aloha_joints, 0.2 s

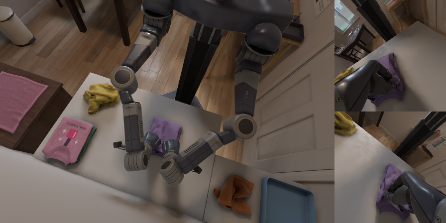R joints -3 79 -93 27 106 -109 -148, 514 -63 839, 2 0 -100, -100 2 -2, 1, tips 16 37 126, 22 53 126, 4 53 127, -13 47 122, -27 49 109. L joints 4 75 -83 36 102 -106 -131, 504 62 839, 2 0 -100, 97 26 2, 2, tips 15 -37 125, 21 -53 126, 4 -54 127, -13 -47 122, -28 -49 109. Torso joints 547. Base. Camera 657 34 1615, -41 -9 -91, -37 92 7
[0.070, 1.308, -1.443, 0.628, 1.773, -1.857, -2.289, 0.02, 0.015, -0.037, 0.125, 0.021, -0.053, 0.126, 0.004, -0.054, 0.127, -0.013, -0.047, 0.122, -0.028, -0.049, 0.109, -0.048, 1.372, -1.617, 0.466, 1.848, -1.904, -2.576, 0.01, 0.016, 0.037, 0.126, 0.022, 0.053, 0.126, 0.004, 0.053, 0.127, -0.013, 0.047, 0.122, -0.027, 0.049, 0.109, 0.547, 0.000, 0.000, 0.000]

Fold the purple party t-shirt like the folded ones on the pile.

[0.002, 1.301, -1.442, 0.473, 1.760, -1.863, -2.382, 0.00, 0.016, -0.053, 0.120, 0.020, -0.043, 0.122, 0.004, -0.048, 0.124, -0.013, -0.047, 0.122, -0.028, -0.050, 0.109, -0.174, 1.348, -1.621, 0.215, 1.828, -1.928, -2.710, 0.00, 0.016, 0.055, 0.120, 0.021, 0.043, 0.123, 0.004, 0.047, 0.124, -0.013, 0.047, 0.122, -0.027, 0.049, 0.109, 0.547, 0.000, 0.000, 0.000]
